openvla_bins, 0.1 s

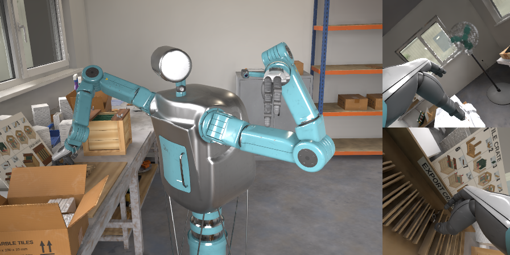R -547 191 1624, 7 83 56, -99 -1 15, 27, tips 15 18 125, 15 76 126, 7 44 74. L 181 -27 865, -12 96 -23, 13 25 96, 96, tips 15 12 123, 21 -106 124, 4 -106 125. Base. Camera 666, -3 -96 -27

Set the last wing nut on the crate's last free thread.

128 134 130 128 130 128 73 128 128 128 128 128 128 128 128 128 128 128 128 128 128 128 255 128 128 128 128 128 128 128 128 128 128 128 128
